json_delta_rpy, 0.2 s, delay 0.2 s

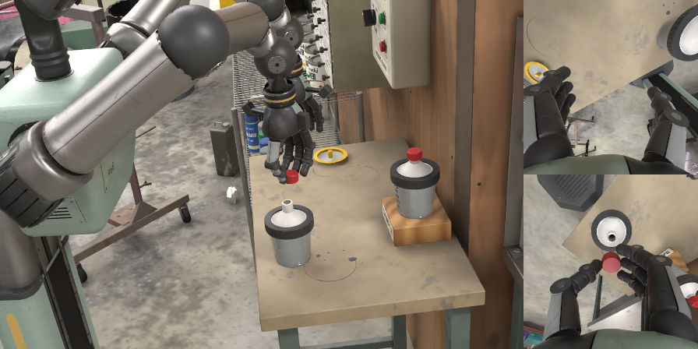R 442 72 217, 1 2 -100, 51 86 2, 26, tips 0 -22 144, 23 16 146, 0 22 148, -23 16 146. L 442 274 194, -1 0 -100, -50 -87 0, 113, tips 0 66 145, 23 -65 147, 0 -65 147, -23 -64 147. Base. Camera 577 -1122 868, -14 87 -48, 99 9 -12

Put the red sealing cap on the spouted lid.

{"right": {"position": {"x": 0.0, "y": 0.4, "z": -9.0}, "rotation": {"roll": -0.3, "pitch": 0.2, "yaw": 0.4}, "grip": 0.09}, "left": {"position": {"x": 0.4, "y": -0.2, "z": -0.1}}}
